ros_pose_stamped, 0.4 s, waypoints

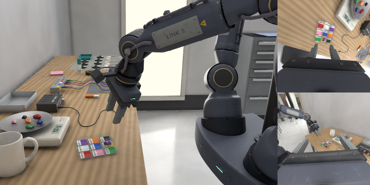R 295 -328 295, 68 73 -7, 73 -68 -1, 110. L 487 -12 137, 22 -36 -91, 27 -87 41, 40. Camera 560 668 435, -20 -93 -32, -98 20 1
right_pose: {position: {x: 0.2951, y: -0.3281, z: 0.2952}, orientation: {x: -0.672, y: -0.289, z: -0.623, w: 0.276}}
right_gripper: {position: 0.1100}
left_pose: {position: {x: 0.4874, y: -0.0124, z: 0.1371}, orientation: {x: 0.963, y: 0.160, z: 0.082, w: 0.200}}
left_gripper: {position: 0.0400}

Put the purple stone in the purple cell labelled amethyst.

right_pose: {position: {x: 0.2948, y: -0.3285, z: 0.2952}, orientation: {x: -0.672, y: -0.289, z: -0.623, w: 0.276}}
left_pose: {position: {x: 0.5021, y: -0.0480, z: 0.1095}, orientation: {x: 0.981, y: 0.068, z: 0.148, w: 0.103}}
left_gripper: {position: 0.0350}
